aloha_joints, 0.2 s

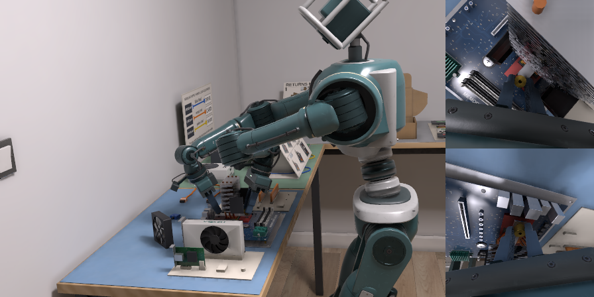R joints 75 0 -97 46 -89 96 -161, 484 -49 48, -35 -19 -92, 48 -88 0, 19. L joints 72 -2 -104 94 -127 93 -49, 380 -52 49, 34 19 -92, 48 -87 0, 19. Torso joints 458. Base. Camera -23 1584 638, 27 -94 -22, -96 -26 -8
[1.260, -0.030, -1.821, 1.646, -2.210, 1.622, -0.862, 0.17, 1.301, 0.003, -1.692, 0.808, -1.553, 1.683, -2.818, 0.17, 0.458, 0.000, 0.000, 0.000]

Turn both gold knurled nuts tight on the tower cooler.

[1.346, 0.074, -1.916, 1.809, -2.275, 1.399, -1.232, 0.14, 1.272, 0.103, -1.608, 0.853, -1.472, 1.622, -2.396, 0.14, 0.458, 0.000, 0.000, 0.000]
